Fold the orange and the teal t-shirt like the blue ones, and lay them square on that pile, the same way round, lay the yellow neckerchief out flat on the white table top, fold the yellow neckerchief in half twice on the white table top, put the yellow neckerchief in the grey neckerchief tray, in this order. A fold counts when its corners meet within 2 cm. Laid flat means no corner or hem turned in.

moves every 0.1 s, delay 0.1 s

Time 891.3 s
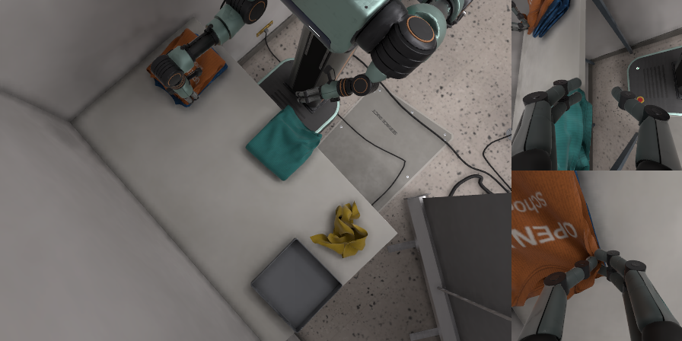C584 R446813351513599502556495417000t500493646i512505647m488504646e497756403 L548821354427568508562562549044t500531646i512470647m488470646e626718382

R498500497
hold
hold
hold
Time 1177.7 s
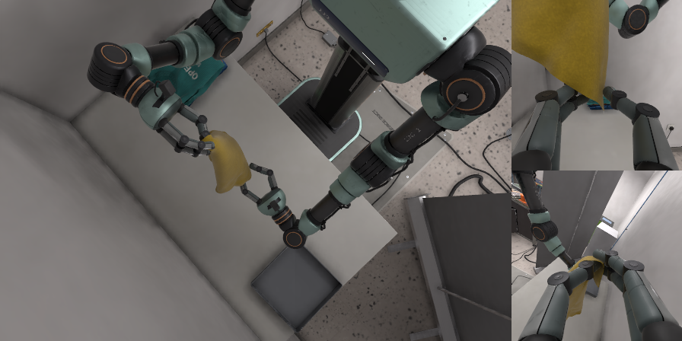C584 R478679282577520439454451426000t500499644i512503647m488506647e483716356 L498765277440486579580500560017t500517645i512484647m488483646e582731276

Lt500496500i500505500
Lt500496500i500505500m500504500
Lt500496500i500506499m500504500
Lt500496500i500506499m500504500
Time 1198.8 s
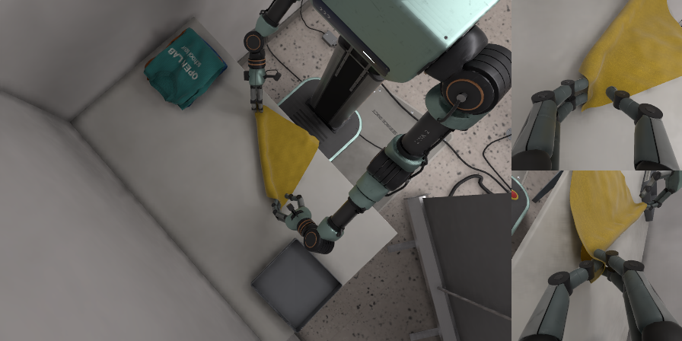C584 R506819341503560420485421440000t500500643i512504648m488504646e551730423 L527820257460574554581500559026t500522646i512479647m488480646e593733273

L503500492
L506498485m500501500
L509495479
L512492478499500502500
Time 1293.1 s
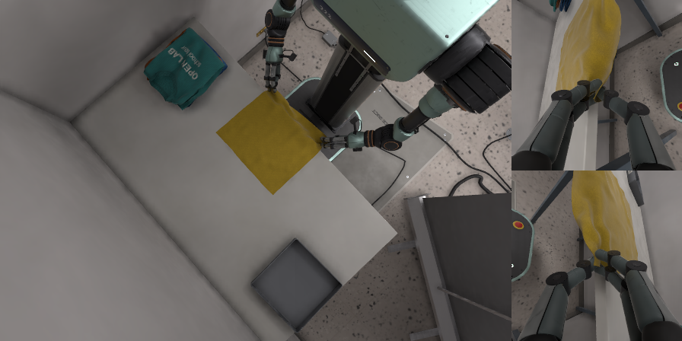C584 R520830363494547412455420460000t500495645i512506647m488502647e550728427 L567830312412547503544580541000t500507645i512500647m488499647e639729327

R498490499502500498500 L498492497502500498500
R496486497503500497500 L497488496503500497500
R495483496503500496500 L495485495504500496500
R493483494504500494500 L494484493505500495500
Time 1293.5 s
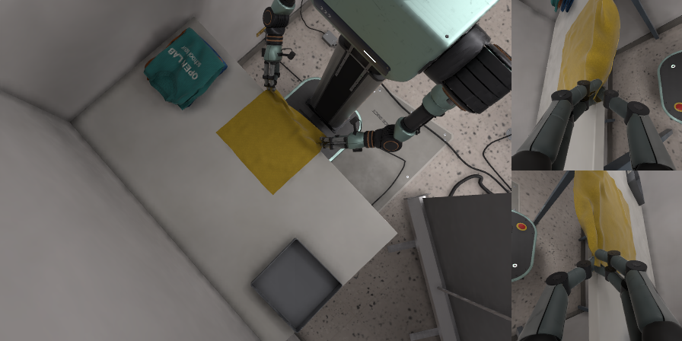C584 R518825363496550414453423457000t500496645i512506647m488502647e552725430 L566825311414550505547577543000t500507645i512500647m488499647e642727329

R493484493505499493500 L493485492506500495500
R491484491506499493500 L491485490506500494500
R491484490506500493500 L491486490506501494500
R490485489505500493500 L491487489506500494500
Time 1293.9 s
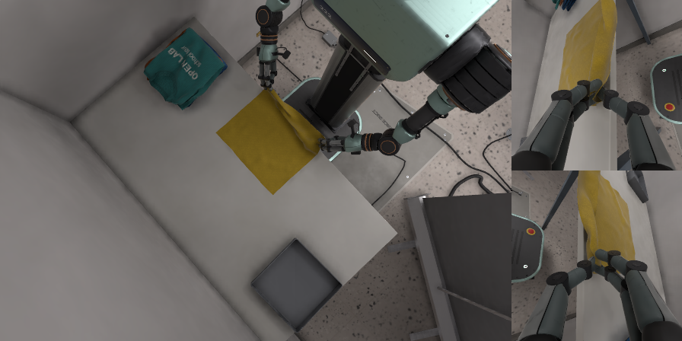C584 R515818361501557418447431451000t500496645i512506647m488501647e553722436 L563818308418556510553569548000t500507645i512500647m488499647e647723331

R489486489505500493500t500527482 L491488489506500494500
R489488489506500493500 L490489488506500494500
R488488487506500493500 L489489488507501494500
R488489485506499493500 L489492488507500494500
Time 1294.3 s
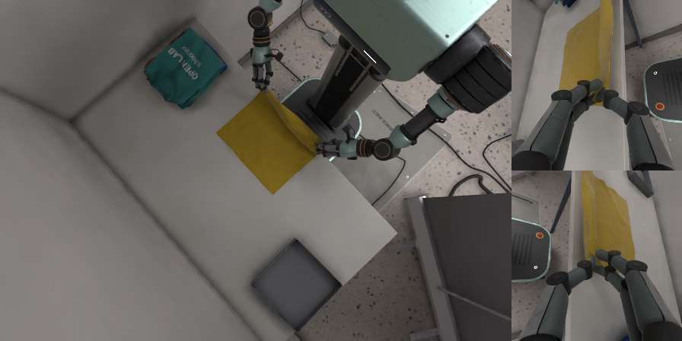C584 R511813357507563422440440446000t500497645i512506647m488502647e552721438 L559813303423562515559560554000t500507645i512500647m488499647e648723330

R488492486506499492500 L489494487507500493500
R488494487506500492500 L488495487508500493500
R488495487507500491500 L488496487508501492500
R488496488507500491500 L489498488508500492500t500472482
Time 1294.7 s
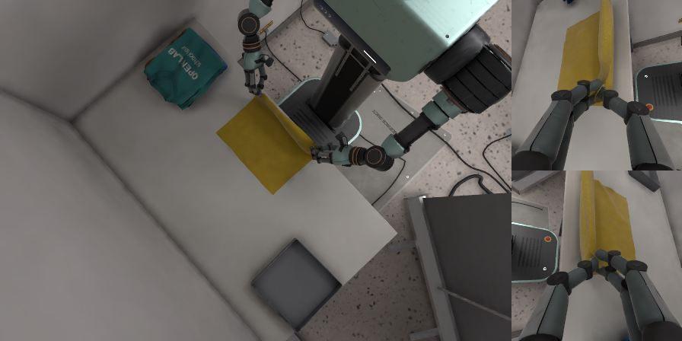C584 R506809352514568428435452441000t500497644i512506647m488502647e547723437 L554809299430568522565548559000t500506645i512500647m488499647e647725327

R488496488507500492500 L489498487507500492500
R488496488507500492500 L489498487508500493500
R488497488507500492500 L488498487508501493500
R488498487507499491500 L488499488508501492500
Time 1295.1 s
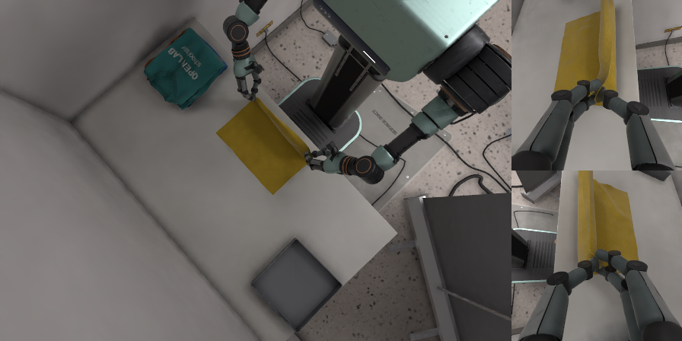C584 R500808348522572435430465438000t500498644i512506647m488502647e541727432 L549808294437572530569534563000t500506645i512500647m488499647e642730321

R488499487507499491500 L488499487507500492500
R488499488507500492500 L489500488507500493500
R488500488507500492500 L489501488508500493500
R489502488507500492500 L489503488508501492500
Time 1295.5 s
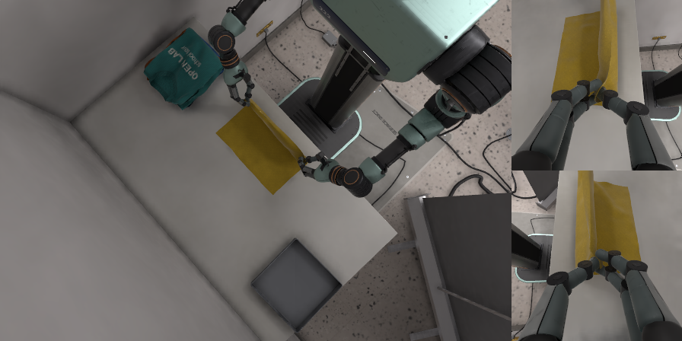C584 R495807343531575442427480435000t500498644i512506647m488502647e534732425 L544807289445575537573520566000t500506645i512500647m488499647e634734314

R489505488507500492500 L488505487507501492500
R488508488507500492500 L488508488507500492500
R488510488507499492500 L489511488507500492500
R489512489507499492500 L489513488507500493500
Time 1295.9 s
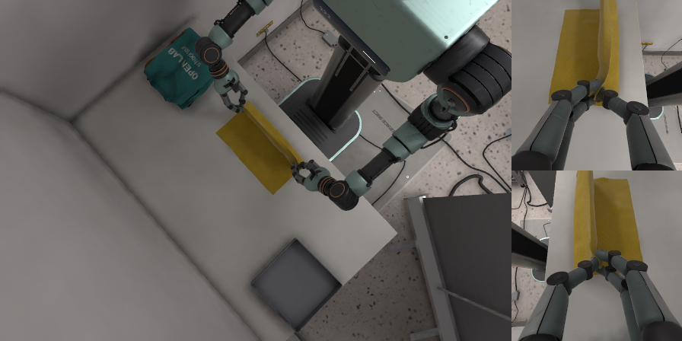C584 R490809338540576450425496433000t500498644i512506647m488502647e526736415 L539809285454576546574504567000t500505645i512500647m488500647e624738307

R490513489507500493500 L489513488507500493500
R489513489507500493500 L490514489507501492500
R490513490507500493500 L490514489506501492500
R489513489507500493500 L490514489506500493500
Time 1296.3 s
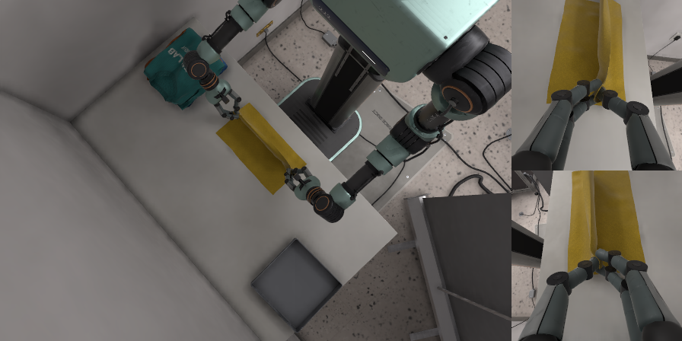C584 R485814334549576457426510433000t500498644i512506647m488503647e518738404 L534814280463576554574489566000t500505644i512500647m488500647e612739298

R490513490507500493500 L490514489506500493500
R490513490506500494500 L490514489506500494500
R491513491506500494500 L490515489505500494500
R492512492505500495500 L493513491504500495500
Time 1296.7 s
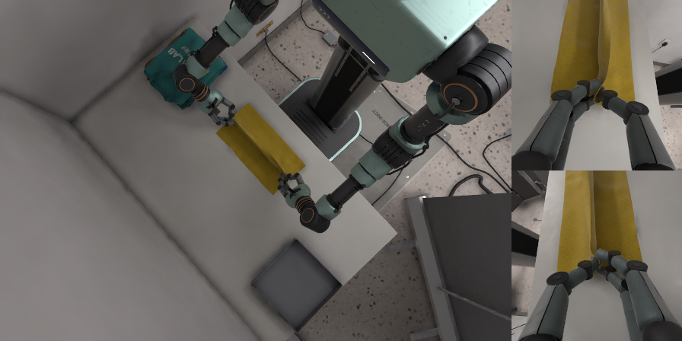C584 R480820330556574464428523435000t500498644i512506647m488503647e507737391 L529820276470574560572477565000t500505644i512500647m488500647e599738288

R494509494504500496500 L495511493503500496500
R497505497503500498500 L497508496502500497500
R500502499 L499505497502500498500
R502501500501500500500
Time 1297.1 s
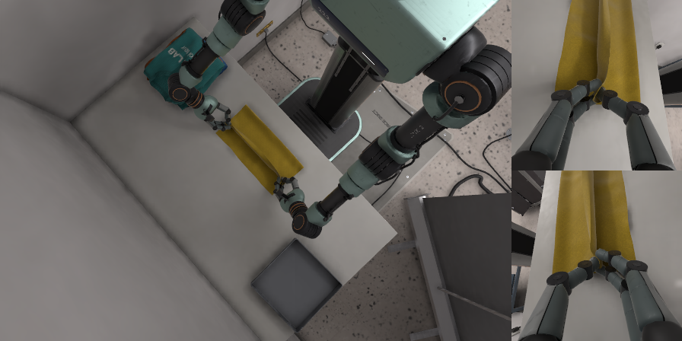C584 R478823327560573468429531436000t500498644i512506647m488503647e499734381 L527824274474573563571470564000t500505644i512499647m488500647e589734280

Lt500474483
hold
hold
hold
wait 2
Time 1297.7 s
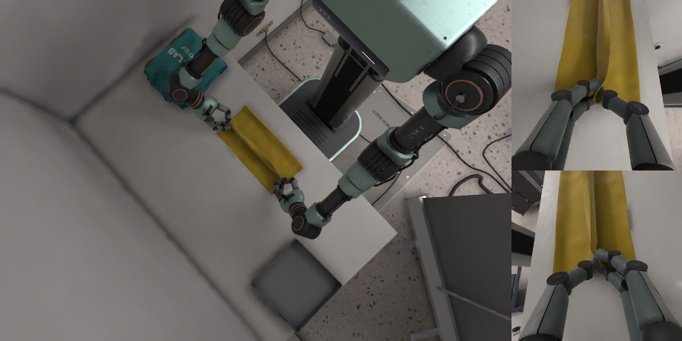C584 R478824327560573468429531437000t500498644i512506647m488503647e498733380 L527824274474572564571469564000t500505644i512499647m488500647e588734279

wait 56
R501499501
Re491499502 Le499505508
Re494504505 L501501499e501509511
R502499501e497510508 Le504514513
Re499514510 Le506518514
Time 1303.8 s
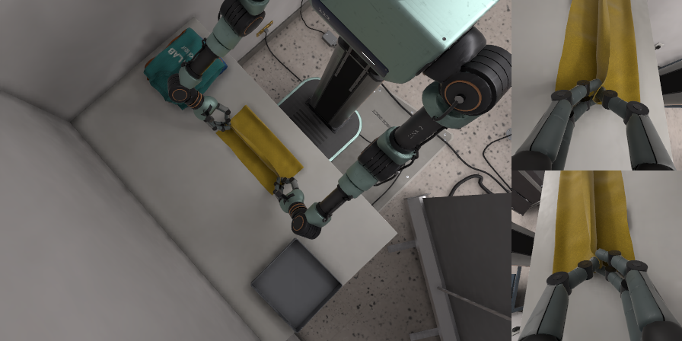C584 R478824327560573468429531437000t500498644i512506647m488503647e498734381 L527824274474572564571469564000t500505644i512499647m488500646e589735280

Re500517512 Le507522514
Re500519513 Le507523515
Re499521513 Le506525514
Re498522513 Le506526514
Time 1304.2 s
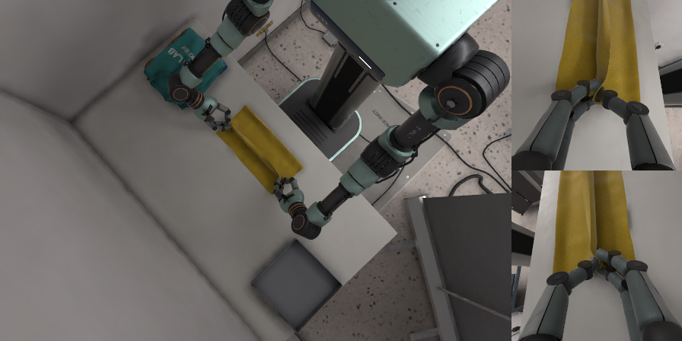C584 R478824327560573468429531437000t500498644i512506647m488503647e502742385 L527824274474573564571469564000t500505644i512499647m488500646e593743283

Re498522512 Le505526513
Re497521512 Le503525512
R502499500e496520511 Le502524511
Re495519510 Le501522510
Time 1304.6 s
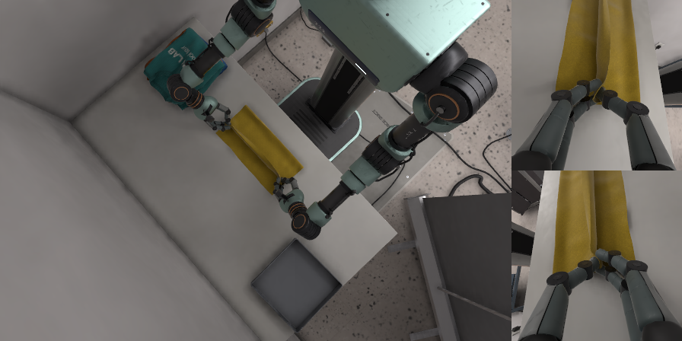C584 R478824327560573468429531437000t500498644i512506647m488503647e504752389 L526824274474573564571469564000t500505644i512499647m488500646e597753286

Re494515509 Le499519509
Re493513508 Le498517509
Re493510507 Le497513508
R502501500 L502502499
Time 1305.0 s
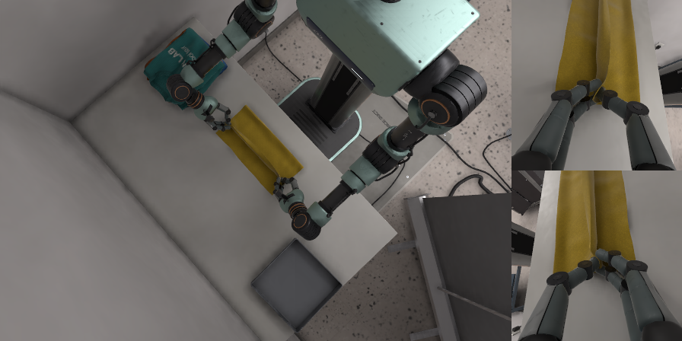C584 R478824327560573468429531437000t500498644i512506647m488503647e506760391 L526824274474573564571469564000t500505644i512499647m488500646e599761287

Re492502505 Le494505507
hold
R501500500
hold
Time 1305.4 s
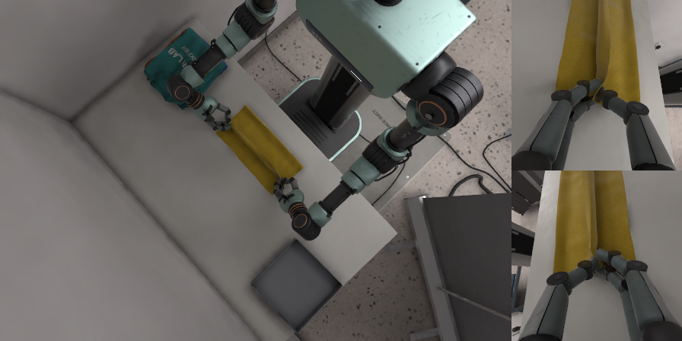C584 R478824327560573468429531437000t500498644i512506647m488503647e506762392 L527824274474573564571469564000t500505644i512499647m488500646e600763287

hold
hold
R501500500501499499500 L501501499500500499500
L501501499501501498500
R500500499503500498500 L500501498502501497500
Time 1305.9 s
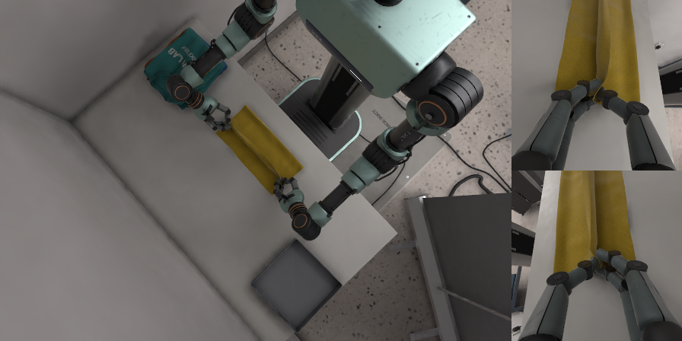C584 R478824327561573468429531437000t500498644i512506647m488503647e505762392 L527824274474573564570469564000t500505644i512499647m488500646e600763287

R500501499504500496500 L500501497503500496500
R499500498505499495500 L499501497504500495500
R499500498506499494500 L500502497505501494500
R499500498506499494500 L499502496505501493500
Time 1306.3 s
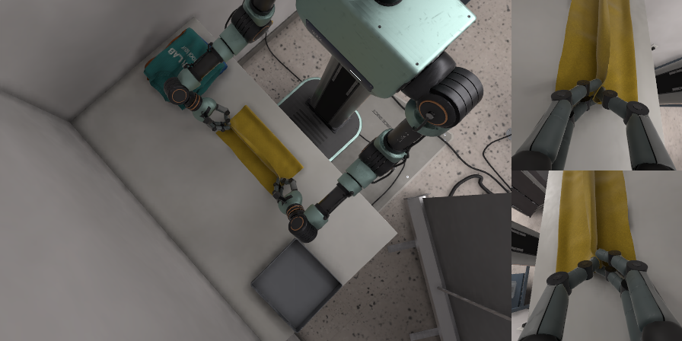C584 R477824327564571472431537438000t500498644i512506647m488503647e503761388 L526824273478571567569463562000t500505644i512499647m488500646e596762285

R499500498506500495500 L499501496505500493500
R499500499506499495500 L499501497505500493500
R499500499506499494500 L500501497505501493500
R499500498506499494500 L500501496505501493500
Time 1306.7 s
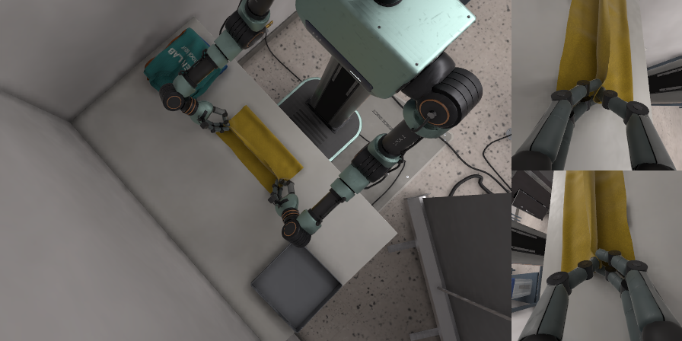C584 R476824326570568478435548441000t500498644i512506647m488503647e499759382 L525824272485568572565452559000t500505644i512499647m488500646e590760281

R498500498507500494500 L499501496504501493500
R499500499506499495500 L499501497504501494500
R499499500505499496500 L500501497504501495500
R500499500504499497500 L501501498503500496500
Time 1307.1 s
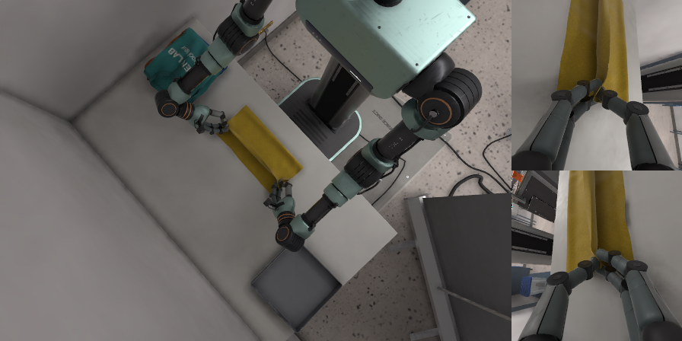C584 R475824325576564485440558445000t500498644i512507647m488503647e493756376 L524824272492564576561442555000t500505644i512499647m488500646e584757276

L501501498
L502501498500500499500
hold
hold
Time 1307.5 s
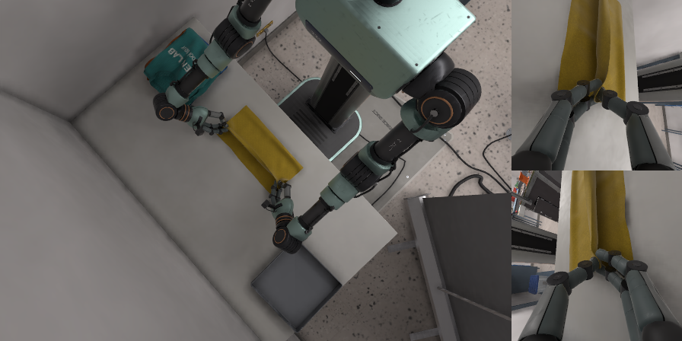C584 R475823325577562487442561447000t500498644i512507647m488503647e491754373 L524823271495562578558439553000t500504644i512499647m488500647e581755274

L501501499
hold
hold
hold
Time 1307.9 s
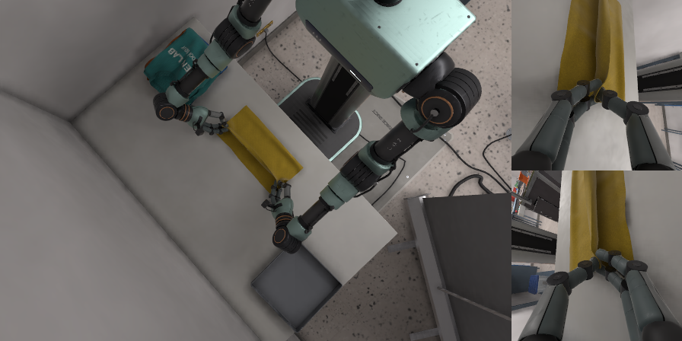C584 R475823325577562487442561446000t500498644i512507647m488503647e491754373 L524823271495562578558439553000t500504644i512499647m488500647e581755274

R501500501501501500500 L502501499500500499500
R501500501503502499500 L502501499500498497500
R501500501505504499500 L502501498501496495500
R501499500507506499500 L501502498501495493500
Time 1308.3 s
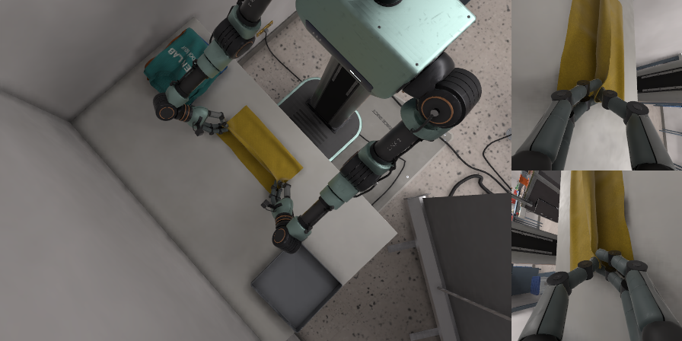C584 R475824325578562487441563449000t500498644i512507647m488503647e491754373 L524823271495563578556437554000t500504644i512499647m488500647e581755274

R501499500510508499500 L501501498501493491500
R500500500512509498500 L501501499500491488500
R500500500513510498500 L502501499500489487500
R501499499513511498500 L501502499501489487500
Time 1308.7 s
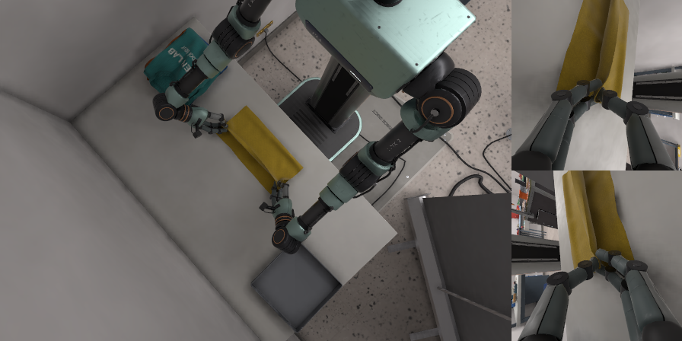C584 R475824325578562487438570465000t500498644i512507647m488503647e491754373 L524823271496563578540430559000t500504644i512499647m488500647e581755274

R501499499513511498500 L501502499501489487500
R501500499513510498500 L501501499501489487500
R501500499513510498500 L501501499501490487500
R501500500514510498500 L501501499501490487500
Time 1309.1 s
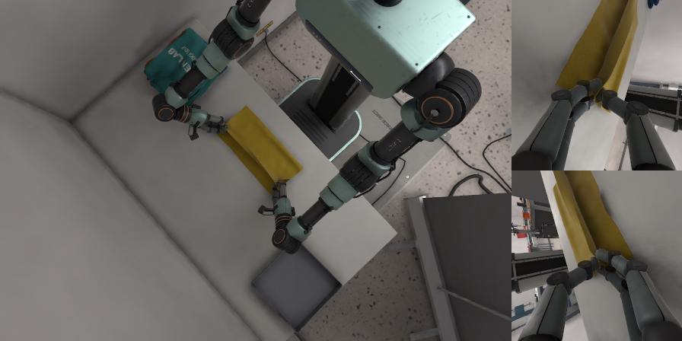C584 R474824324577562487437576488000t500498644i512507647m488503647e490753372 L524823271495562578518424562000t500504644i512499647m488500647e581755274

R501500500514511498500 L500502499501490487500
R501499500513510498500 L501502499501490487500
R501499500511509498500 L501501499500491489500
R501499500508507498500 L501501499500493491500
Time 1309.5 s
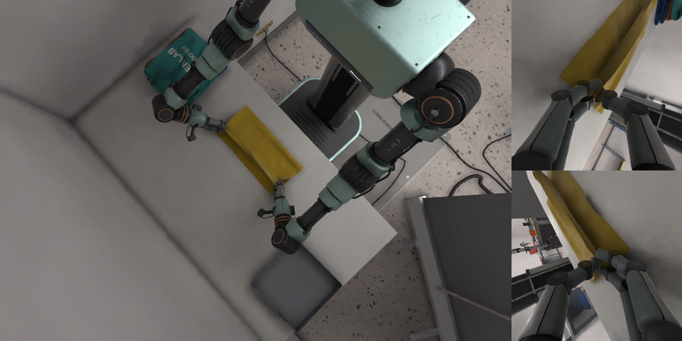C584 R474824324577562488439578512000t500498644i512507647m488503648e490753371 L524824271495562578494422562000t500504644i512499647m488500647e580754273

R501500500506505499500 L501501499500495494500
R501500500504503500500 L501501499500497497500
hold
R502499501
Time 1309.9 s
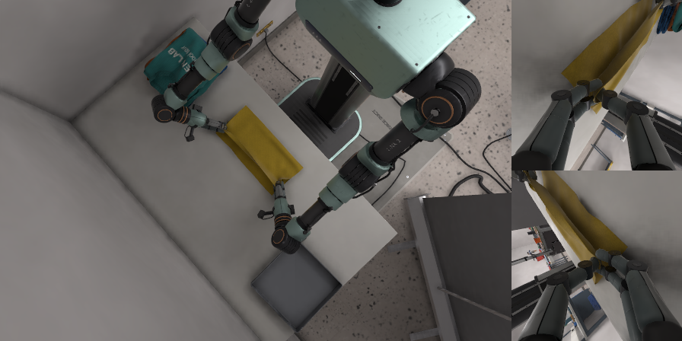C584 R474824324578562487441578522000t500498644i512507647m488503648e489752371 L524824271495563578484423561000t500504644i512499647m488500647e580755274

L501501499500500500500
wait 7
L502501499
hold
hold
hold
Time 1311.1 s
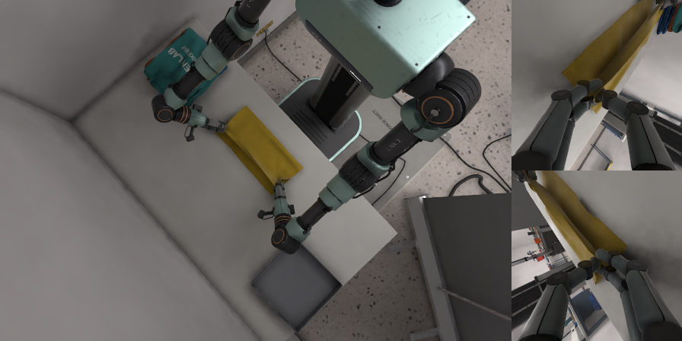C584 R474824324578562487441578522000t500498644i512507647m488503648e489753371 L524824271495563578484423561000t500504644i512499647m488500647e580755273

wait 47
L501501499
R501499500
R500500499 L500501498
R499500498 L500502497
R499500499 L500502497
hold
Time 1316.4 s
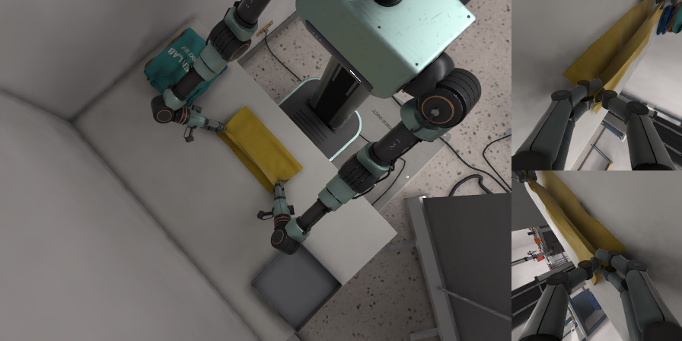C584 R473824323578562487441578522000t500498644i512507647m488503648e488752370 L523824270495563578484423561000t500504644i512499647m488500647e579754273

R501499500 L501501498
hold
hold
hold
Rt500522486i500479488m500479487 L502500500t500478486i500519488m500518488
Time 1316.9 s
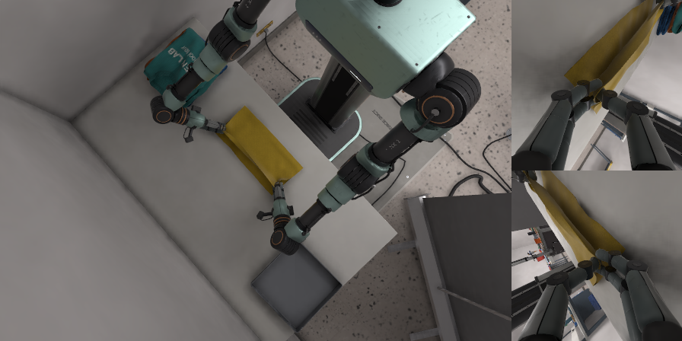C584 R473824323578562487441578522000t500498644i512507647m488503648e488751369 L523824270495563578484423561000t500504644i512500647m488500647e579754272

R503498500t500507494i500491494m500493494 L502499501t500492494i500505495m500504495
R503497500t500490500i500506498m500509498 L501499502t500508500i500489499m500487499
R504496500t500483502i500511499m500515499 L501499501t500515502i500485500m500482500
R504497500t500481503i500513500m500517500 L501499501t500518503i500481501m500481501
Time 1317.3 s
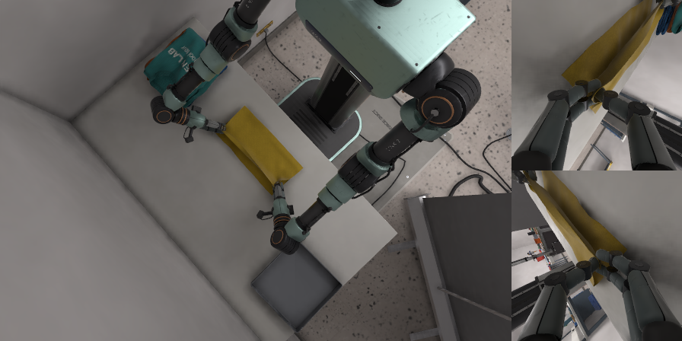C584 R473823323577562487441578522000t500494643i512508646m488506646e488752370 L523823271495563578484423561000t500506642i512496645m488495645e580754273

R504497500t500487502i500510501m500512501 L501499501m500486501
R505497499t500496501i500504501m500504501 L500499502t500504501i500494501m500495501
L500499502i500499500m500500501
R502498499t500502500i500499500m500499500 L500499500t500498500m500502500
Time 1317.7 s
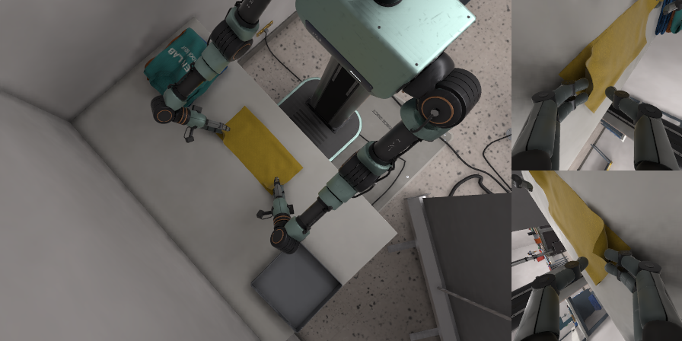C584 R474822322577562487441578522023t500479646i512519647m488519647e489753371 L523822271495563578484423561024t500521646i512480647m488480647e580755274

R499499499 L501500497i500501500
R496499497 L500501493i500501500
R493500496 L500501489
R490498495 L499501485
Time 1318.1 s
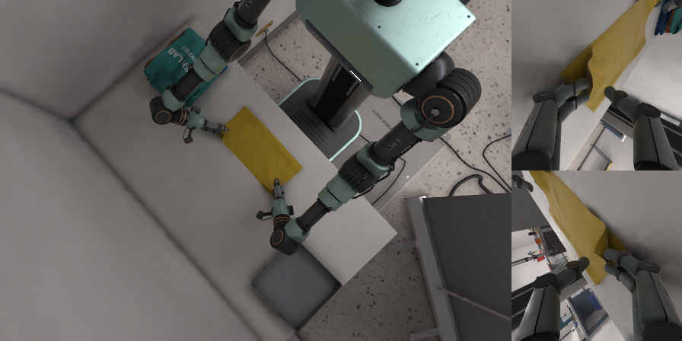C584 R472822322578562487441578522021t500481646i512518646m488518647e488751369 L522822270495563578484423561021t500519646i512481647m488482647e580754273

R489497496 L499501483
R489495497498499502500 L500498482498501502500
R490493498497498503500 L501496483496502504500
R491489499495498505500 L502491485494502505500
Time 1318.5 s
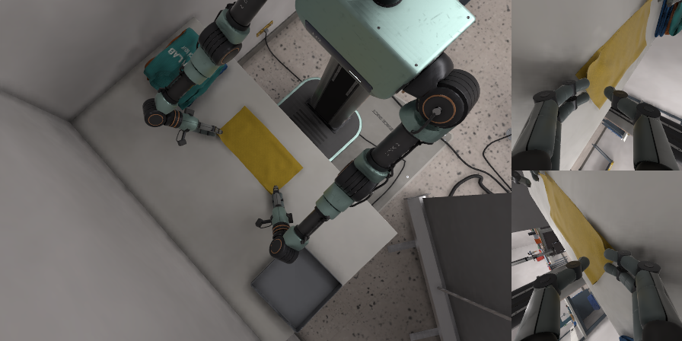C584 R467821320577562487440578520020t500481646i512518646m488518647e482745365 L522821263495564577486423563021t500519646i512482646m488482647e576750267

R494485500495499506500 L502487489494503506500
R497483502495499506500 L503484492494503506500
R498482501496498505500 L503484494495502505500
R498485501497498503500 L503487495496502504500
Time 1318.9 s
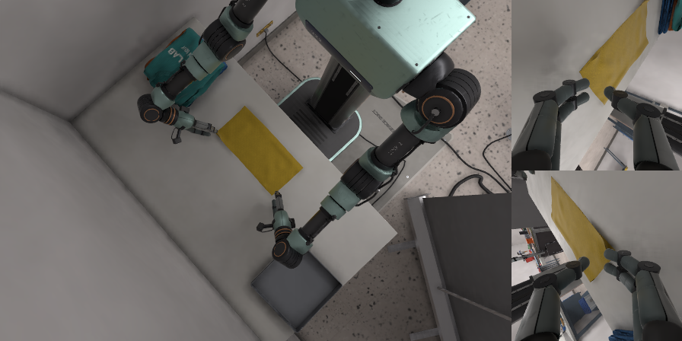C584 R463815319572567484434574513020t500481646i512518646m488518647e484749369 L522815258492570571494428570021t500519646i512482646m488482646e581753269

R499488500497499502500 L502490496497501503500
R501492501 L501493497498501502500
R502495501499500501500 L502496498
hold
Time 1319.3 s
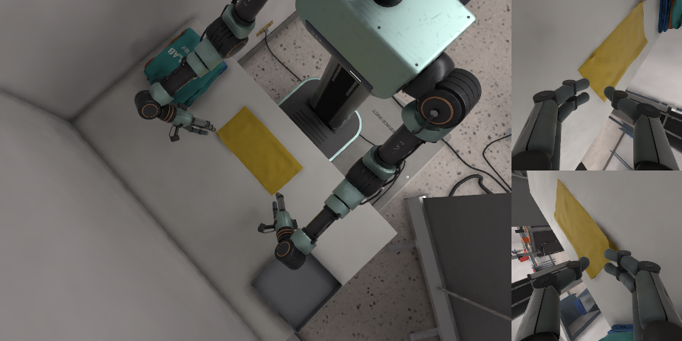C584 R462811319570569483432572510020t500481646i512518646m488518647e486751372 L522811257491572568498431573021t500519646i512482646m488482646e585755270

L501501500500500501500
hold
L501501500
hold
hold
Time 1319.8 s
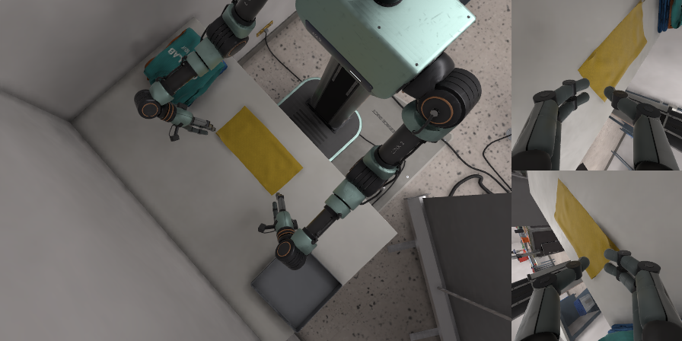C584 R462811320570569482432572510020t500481646i512518646m488518647e486751373 L522811257490572568499431573021t500519646i512482646m488482646e585755271

R503500501
L502500500
R503500501
hold
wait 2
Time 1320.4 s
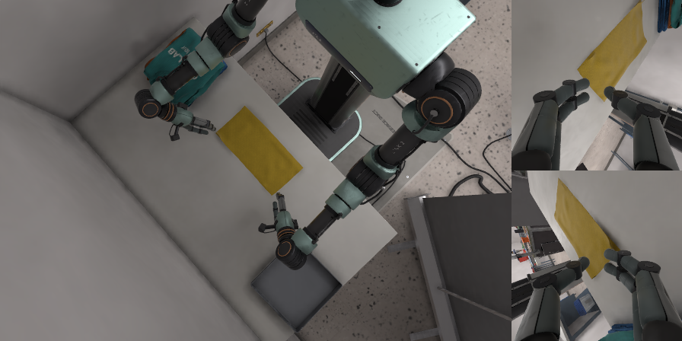C584 R462810320570569482432572510020t500481646i512518646m488518647e487752373 L523811257490572568499431573021t500519646i512482646m488482646e585755271

R502497501 L501499500
R502491501e493488503 L501492500e493492506
R502483500e492478502 L501484500e493483506
R502476500e492473502 L501477499e493477505
R503473500e493474503 L502475500e493478506
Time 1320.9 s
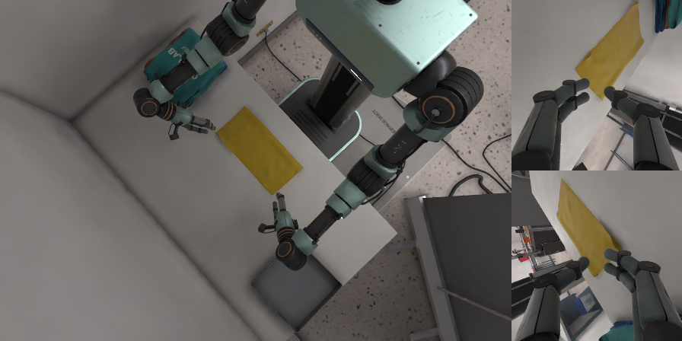C584 R462807320570569482432572510020t500481646i512518646m488518647e487749373 L523807257490572568499431573021t500519646i512482646m488482646e586752271

R503475500e493475503 L502476500e493479506
R502480500e492474502 L502481500e492479506
R502487500e491476501 L501488499e491481505
R502496500e491486501 Le491491505
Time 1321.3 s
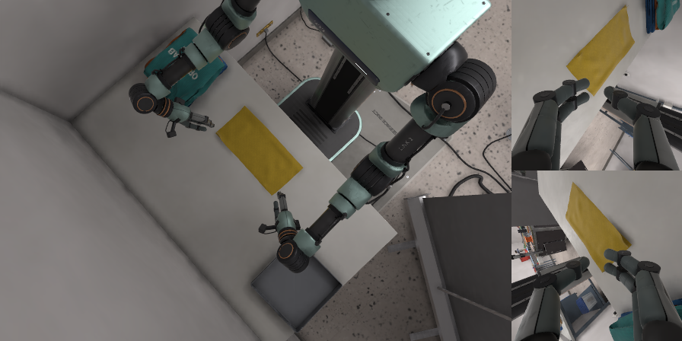C584 R462797320570569482431572510020t500481646i512518646m488518647e487739374 L523797257490572568499431573021t500519646i512482646m488482646e586743271

hold
hold
hold
hold
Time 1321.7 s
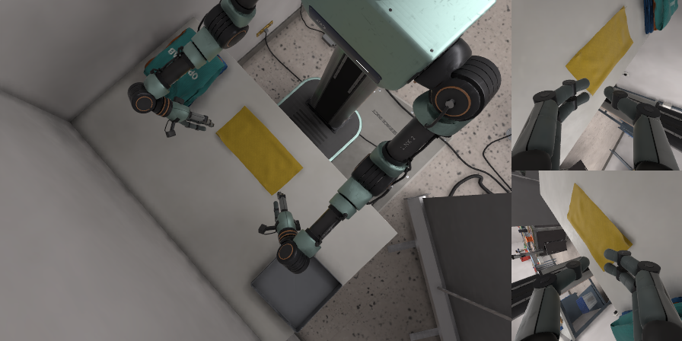C584 R462796320570569482432572510020t500481646i512518646m488518647e487737373 L523796257490572568499431573021t500519646i512482646m488482646e585740270

R503499501499499501500 L503502500499500500500t500508500i500492500m500492500
R504499501499498502500 L504503500498500499500t500517500i500483500m500483500
R505498502498497505500 L505504501497499499500t500524500i500476500m500476500
R507497503497496507500 L507505502496499499500t500527500i500472500m500472500
